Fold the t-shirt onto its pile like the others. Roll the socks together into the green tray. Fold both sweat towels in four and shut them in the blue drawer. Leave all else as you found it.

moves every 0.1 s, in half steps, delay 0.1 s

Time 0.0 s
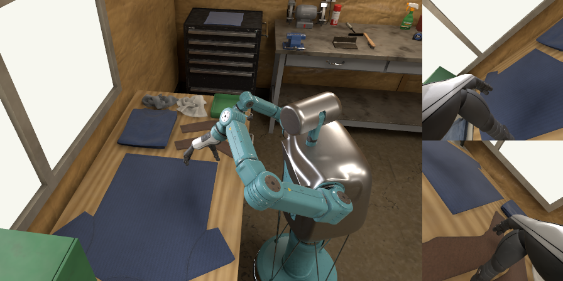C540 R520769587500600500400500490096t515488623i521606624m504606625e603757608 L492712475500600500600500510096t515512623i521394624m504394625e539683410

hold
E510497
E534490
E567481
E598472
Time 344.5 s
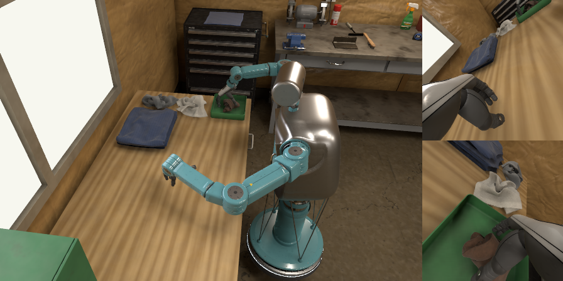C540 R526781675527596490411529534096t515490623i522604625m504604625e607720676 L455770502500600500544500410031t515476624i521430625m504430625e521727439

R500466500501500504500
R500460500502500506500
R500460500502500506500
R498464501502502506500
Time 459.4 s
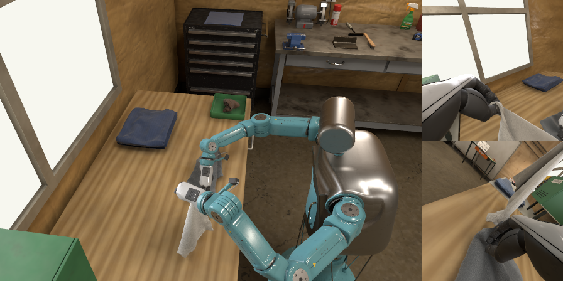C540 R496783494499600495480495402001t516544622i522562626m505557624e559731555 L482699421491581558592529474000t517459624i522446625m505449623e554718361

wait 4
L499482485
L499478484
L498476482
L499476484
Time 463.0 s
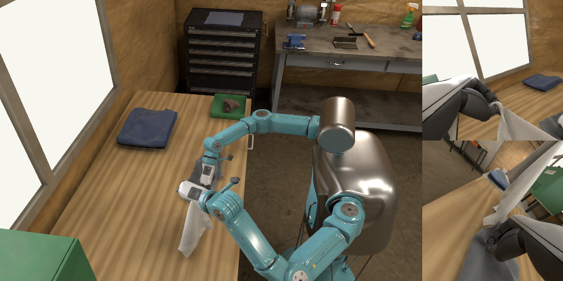C540 R497782495499600498465498406000t516546622i520562626m504557624e561729560 L483701424490581558592530475000t517459624i522446625m505449623e555720361

R501496504504518499500 L502496499
R502496506503520501500 L502496499
R501496504503522501500e504478513 L502496499
R501494504502522499500 L502496499
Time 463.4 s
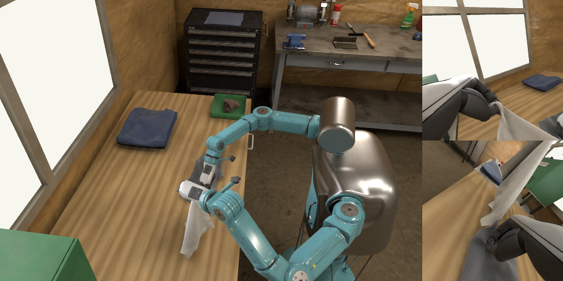C540 R497780496498600499453499412000t516546622i520562626m504558624e562726562 L483701424490581558592530475000t517459624i522446625m505449623e555720361

R501494504502524499500 L502496499
R501494504502526499500 L503496501
R501492502502526499500 L503494501
R501492502502526499500 L504494499
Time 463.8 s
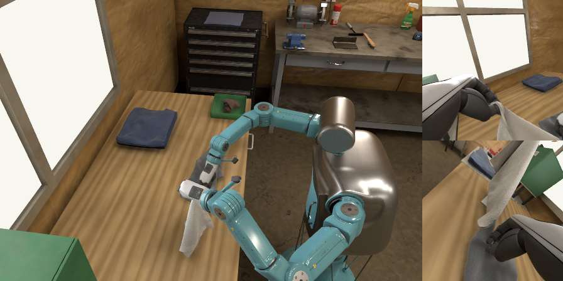C540 R497779496499600501438500421000t516546622i520562626m504558624e563722564 L484701425490580559592530475000t517459624i522446625m505449623e555719361

R501492502502528499500 L502494499
R501492502503530501500 L502494499
R501492502503530501500e499474498 L502494499
R500492500502532499500 L502494499
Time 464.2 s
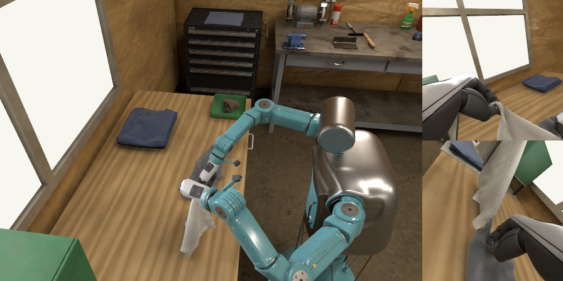C540 R497777496498600502423500436000t516546622i520562626m504557624e563718565 L484700425490580558592530475000t517459624i522446625m505449623e555719361

R500490500500534500500 L502492499
R500490500500534500500 L502490499
R500490500502534499500 L503488501
R502490499502536499500 L502488499
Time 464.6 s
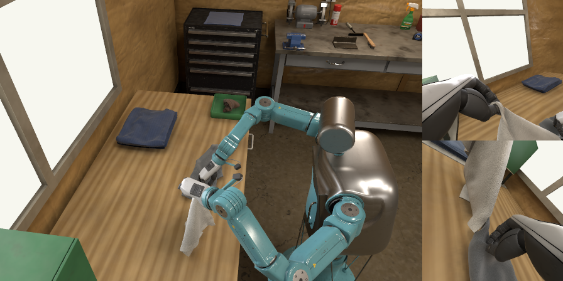C540 R497775496499600503410500456000t516546622i520562626m504558624e562714564 L485698425490581558592530475000t517459624i522446625m505449623e555718361

R502492499502538499500 L502488499
R500492500502536499500e494484481 L502488499
R500492500500530500500 L502488499
R500494500500522500500 L499492498
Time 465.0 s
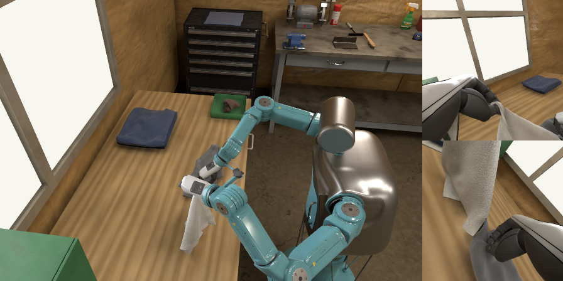C540 R497773496500600504402501480000t515546622i520561626m504558625e561711560 L485696425490580559592530475000t517459624i522446625m505449623e554717362

R500498500500514500500 L500494500
R500500500502508499500
R500500500
hold
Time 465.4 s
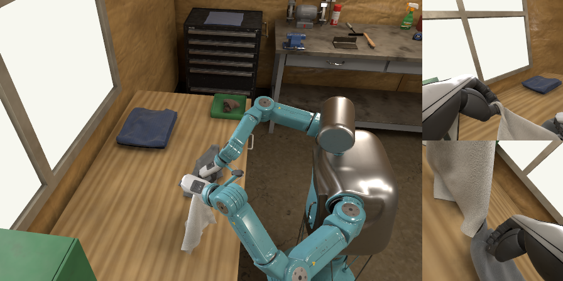C540 R497772496501600504401501490000t515546622i520561626m504558625e560710558 L485695425490581558592530475000t517459624i522446625m505449623e554716362

hold
hold
hold
hold
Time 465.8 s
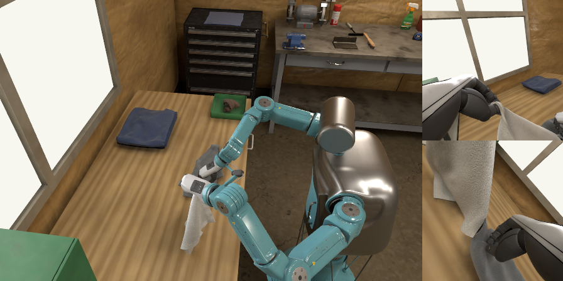C540 R497772496501600504401501490000t515546622i520561626m504558625e560710558 L485695425490580558592530475000t517459624i522446625m505449623e554716362

hold
hold
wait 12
L500494494
L499488490
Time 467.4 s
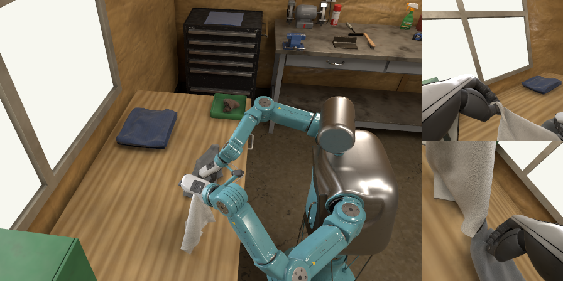C540 R497772496501600504401501489000t515546622i520561626m504558625e560710558 L485695425490580558592530475000t517459624i522446625m505449623e554716362

L498486488
L498486488
L500486487
Rm500487494 L499484485
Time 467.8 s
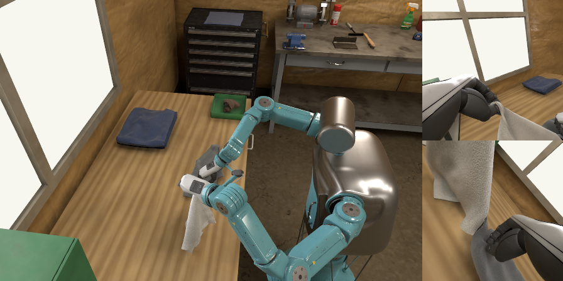C540 R497772496501600504401501489000t515546622i520561626m504558625e560710558 L485693423490581558592530475000t517459624i522446625m505449623e554715362

L497484486
L497482486
L499482484
L499480484
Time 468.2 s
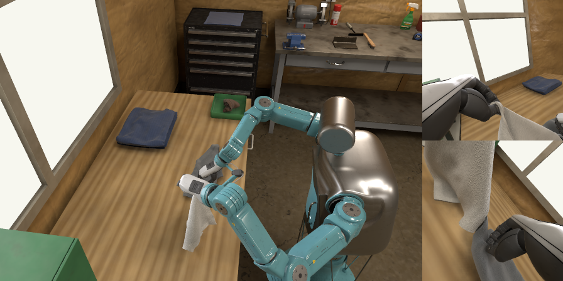C540 R497771496500600504401501489000t515545622i521561626m503557625e560710558 L484691421491581558592529474000t517459624i522446625m505449623e553714363

L498480482
L498478482
L497478480
Rt505530482 L497476480
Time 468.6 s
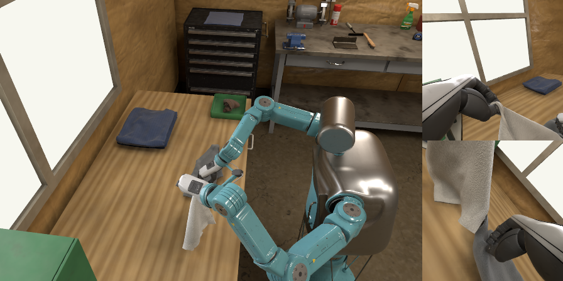C540 R497771495500600503401500489000t515545622i521561626m503558625e560710558 L484689419491581558592529474000t517459624i522446625m505449623e553712363

L499476479
L499474479
hold
hold
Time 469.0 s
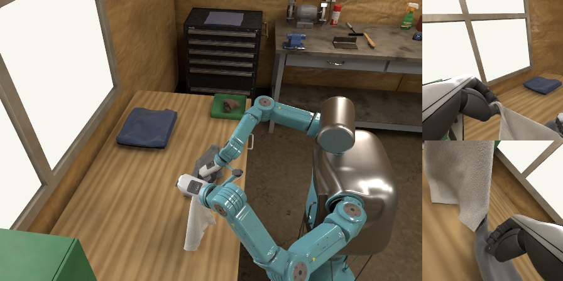C540 R496770495499600502401500488000t515545622i521561626m503558625e560709558 L484687417491581558592529474000t517459624i522446625m505449623e553711364

hold
hold
hold
L501478483
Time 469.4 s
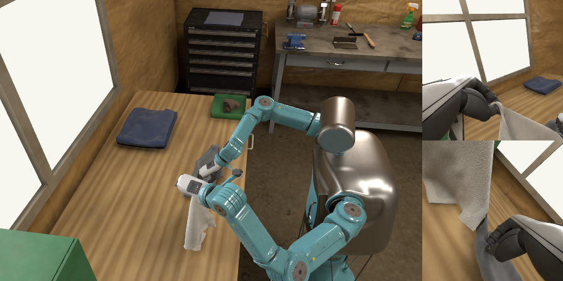C540 R496770494499600502401499488000t515545622i521561626m503558625e560709558 L483687417491581558592529474000t517459624i522446625m505449623e553711364

L499476479
L499474477
L499472477
L501470477
